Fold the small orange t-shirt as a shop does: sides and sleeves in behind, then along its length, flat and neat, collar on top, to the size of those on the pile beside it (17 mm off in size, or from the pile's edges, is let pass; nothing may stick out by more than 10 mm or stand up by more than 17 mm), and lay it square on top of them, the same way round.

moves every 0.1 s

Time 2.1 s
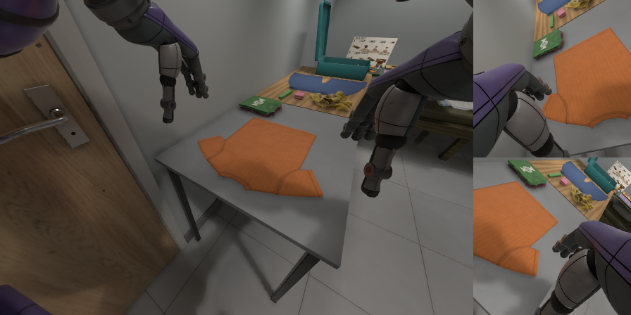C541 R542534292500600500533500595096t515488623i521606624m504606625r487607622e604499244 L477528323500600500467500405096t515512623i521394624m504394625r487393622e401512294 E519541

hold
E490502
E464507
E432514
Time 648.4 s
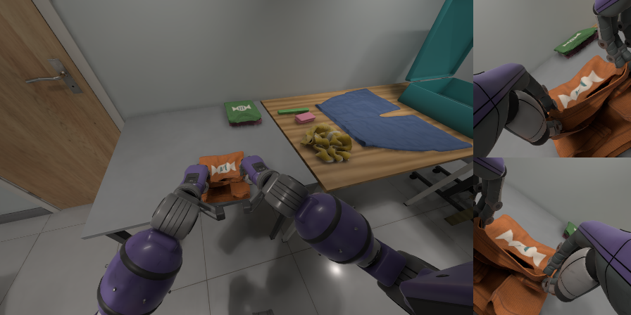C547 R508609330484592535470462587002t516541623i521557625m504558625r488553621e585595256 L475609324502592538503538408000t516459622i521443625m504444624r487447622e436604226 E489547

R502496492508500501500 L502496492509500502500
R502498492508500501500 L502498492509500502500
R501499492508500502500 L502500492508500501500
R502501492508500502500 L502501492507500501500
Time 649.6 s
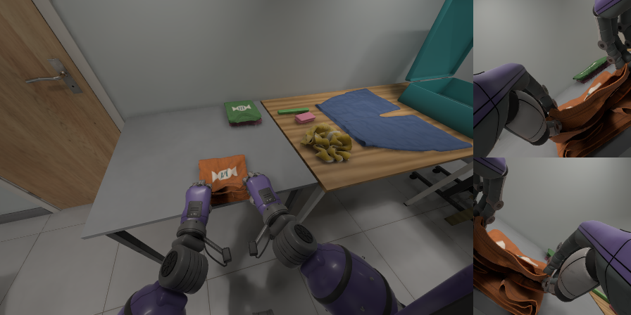C547 R510610321480575563473434570002t516541623i521557625m504558625r488552621e587597229 L477611315497575567500567425000t515458622i521443625m504444624r487447622e438604202 E489547

R501505495507501502500 L501506495507500501500
R501506495507501502500e490502477 L501507495507500501500
R501507495508500502500 L500507495507499501500
R502508495508500501500 L500508495507500501500
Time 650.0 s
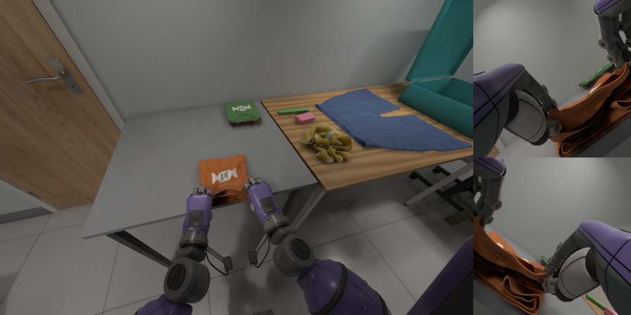C547 R510613319478566572475425561002t516541623i521557625m504558625r488552621e582598219 L477614313495566575499575434000t515458622i521443625m504444624r487447622e443604195 E489547

R501508495507500501500 L501509495507500501500e510498488
R500508496506500501500 L501508496506500502500
R500507497504500500500 L501506497505500501500
R500505498503500500500e492500492 L501504498
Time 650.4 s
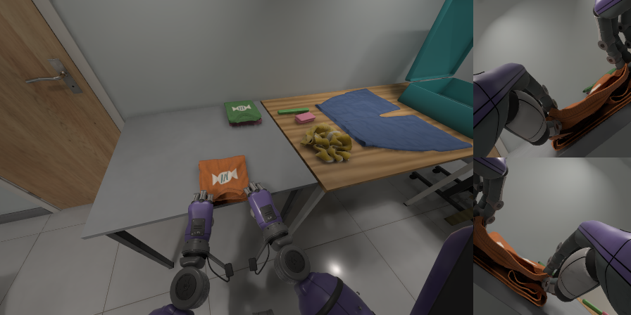C547 R510616317477560577475420555001t516541623i521557625m504558625r488552621e575599210 L478616311494560580497580440000t515458622i521443625m504444624r487447622e446603191 E489547

Re495500496 L501502499501500500500
hold
hold
hold
R500500499 L500500499
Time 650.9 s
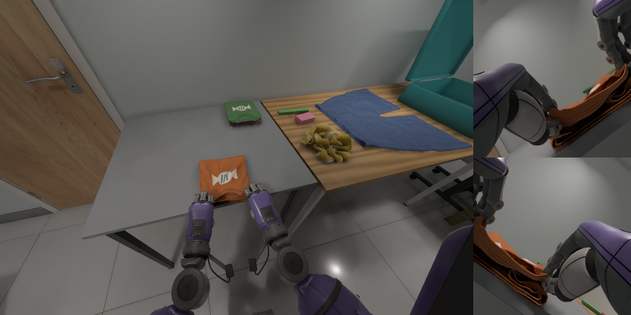C547 R510616317477559577476420555001t516541623i521557625m504558625r488552621e574599209 L478617311494560580497580440000t515458622i521443625m504444624r487447622e446603191 E489547

R501500498501500500500 L500501498501500501500
R501501496 L500501497502500501500
R501502495502500500500 L501501496502500501500
R501502495503500501500 L501502494503500500500
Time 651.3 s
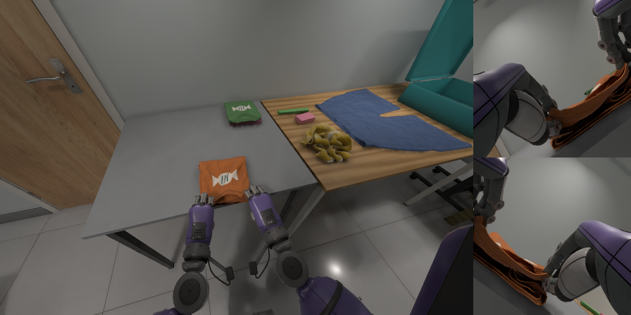C547 R510616316477558579476418553001t516541623i521557625m504558625r488552621e576598209 L478617310493557582496582442000t515458622i521443625m504444624r487447622e444603191 E489547

R501502494504500501500 L501503493503500500500
R501502494504500501500 L501502494503500501500
R501501493503500501500 L501501494503500501500
R501501494503500500500 L501501494503500501500
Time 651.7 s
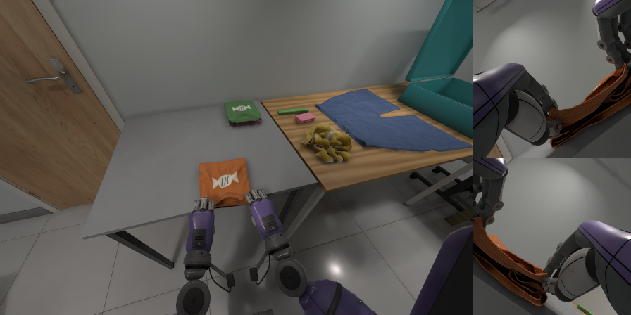C547 R511617313476553581477416549001t516541623i521557625m504558625r488552621e581597212 L479618307493554584496584446000t515458622i521443625m504444624r487447622e441602191 E489547

R501501495503500500500 L501502494503500500500
R501501496 L501502496502500500500
R501501498 L500501498
R500501499501500500500m500497499
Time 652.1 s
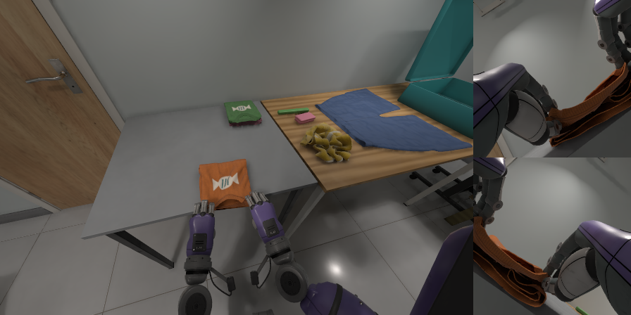C547 R511617312476551583477414547001t516541623i521557625m504558625r488552621e583596213 L479618306493551586496586448000t515458622i521443625m504444624r487447622e439602191 E489547

hold
R500500500
L500500500501500500500
hold
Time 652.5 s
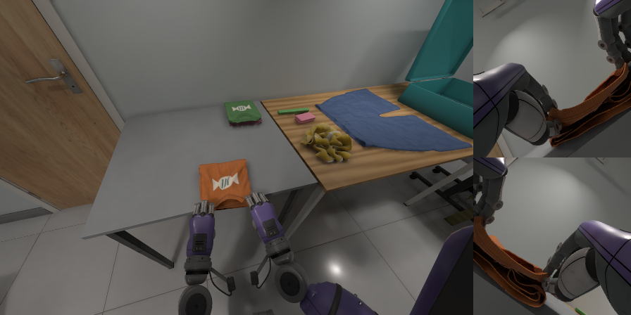C547 R511617312476551583477414546001t516541623i521557625m504558625r488552621e583596213 L479618306493551586496586449000t515458622i521443625m504444624r487447622e439602191 E489547

hold
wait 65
L501500499
R500500499500499500500 L501500497
R501500498500498500500 L501500496500499500500
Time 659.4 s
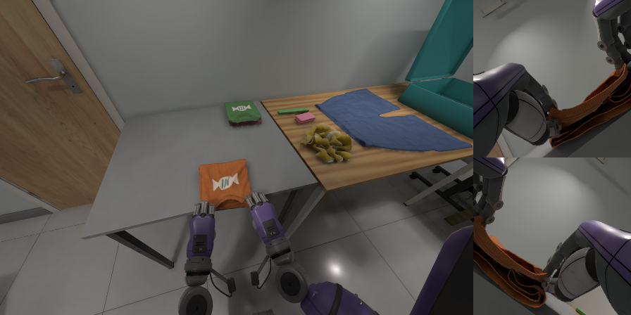C547 R511617311475551583477414546001t516541623i521557625m504558625r488552621e584596213 L479618305493551586496586449000t515458622i521443625m504444624r487447622e439602191 E489547

R501501497500498500500 L501500495500498500500
R501501496500497500500 L501501494500497500500
R500501496500497500500 L501501493500497500500
R500500497500497500500 L501501494500497500500
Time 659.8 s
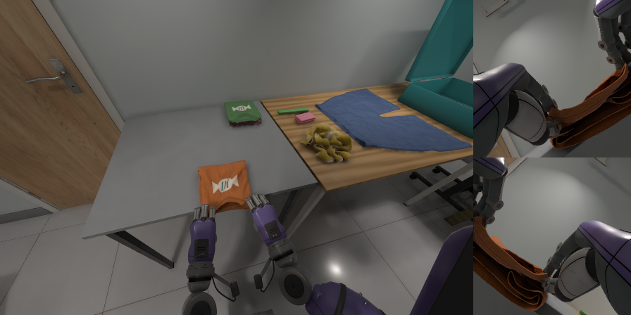C547 R511618310472551582475414545001t516541623i521557625m504558625r488552621e587594214 L479618302489551586498586449000t515458622i521443625m504444624r487447622e440601189 E489547

R501500498500498500500 L501500495500498500500
R501500498 L501501496500498500500
R500500498500499500500 L501500497
hold
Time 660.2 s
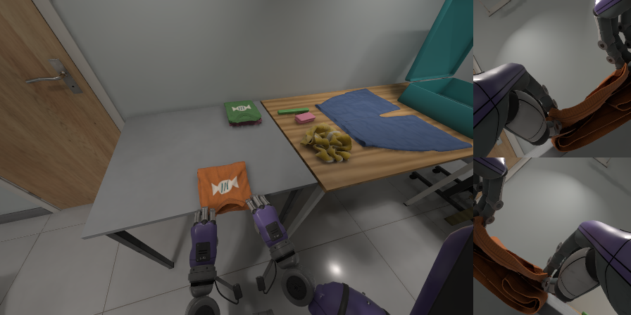C547 R511618309470551581474414544001t516541623i521557625m504558625r488552621e589593215 L480618301487550585499586449000t515458622i521443625m504444624r487447622e442601187 E489547

R500499501 L500499500
R499498501t500503499i500496499m500498499r500502500 L500498501t500498500i499504499m500501500r500499500
R499497501t499497501i499500500m500501500r500506500 L500497501t500505501i500499500m500497501r500494500
R499497501t499490501i500505500m500505500r500508500 L500497502t500510502i500494500m500494501r500492500
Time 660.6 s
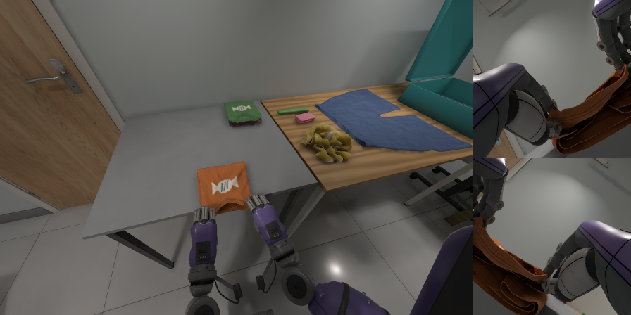C547 R511617309470551581474414544004t516539623i521558625m504558625r488556621e588594215 L480618301487551585499586449003t515461623i521443625m504442625r487444622e442601187 E489547

R499497502t499492501i500503500m500503500 L500497502t500508502i500496501m500496501
Rt500489500i500508500m500507500r500509500 L500497501t500510501i500492500m500493500r500491500
R500498500t500496500i500503500m500502500r500504500 Lt500504500i500498500m500498500r500496500
R501499497t500493500i500507500m500507500r500508500 L501500497t500507500i500493500m500493500r500493500
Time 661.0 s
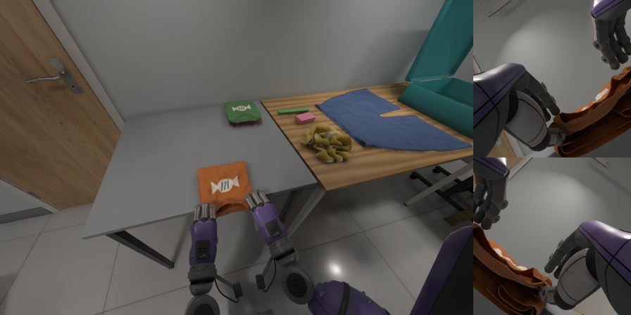C547 R511616310470551581474414544020t515529624i521564625m504564625r488565621e588594215 L480617302487550585499586449019t515471624i521436625m504436625r487435622e442601187 E489547

R502501493t500497500i500503500m500503500r500503500 L502501493t500502500i500498500m500498500r500498500
R503503488t500493500i500507500m500507500r500507500 L503501488t500507500i500493500m500493500r500494500
R504503485501500500500t500497500i500502500m500502500r500502500 L503502485501500501500t500502500i500498500m500498500r500498500
R504504483502500501500t500494500i500506500m500506500r500506500 L504503482t500507500i500494500m500493500r500493500
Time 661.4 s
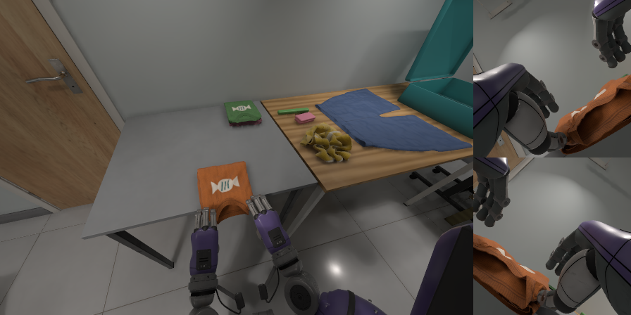C547 R512617304470550581474414543032t515523624i521570625m504570625r488571621e591592213 L481617296487550586498586450030t515476624i521430625m504430625r487430622e441600185 E489547

R504505483t500497500i500503500m500503500r500503500e506494494 L504504483502500500500t500502500i500498500m500498500r500498500
R503505486501500500500t500494500i500506500m500506500r500506500 L503504486502500500500t500507500i500493500m500494500r500493500
R502504491502500500500t500497500i500502500m500503500r500502500 L502504490t500502500i500498500m500498500r500498500
R500505495t500493500i500506500m500506500r500506500 L501504495501500501500t500507500i500494500m500493500r500494500
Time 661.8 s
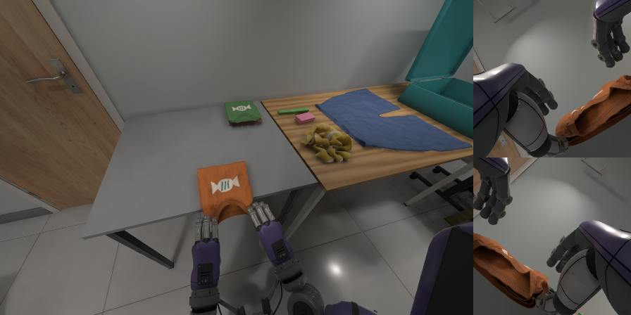C547 R514619299470548583475412541042t515518624i521575625m504576625r488576621e593590211 L482619291487548587498587451041t515481624i521425625m504425625r487424622e439598182 E489547

R499505499501500501500t500497500i500502500m500502500r500502500 L500504499502500501500t500502500i500499500m500498500r500499500
R499505500502500501500t500493500i500507500m500507500r500507500 L500504501t500507500i500493500m500494500r500494500
R499504500t500498500i500502500m501502500r500502500 L500505501502500500500t500502500i500498500m500499500r500498500
R499504500502500500500t500493500i500507500m501507500r500507500 L500505501502500500500t500507500i500493500m500494500r500493500
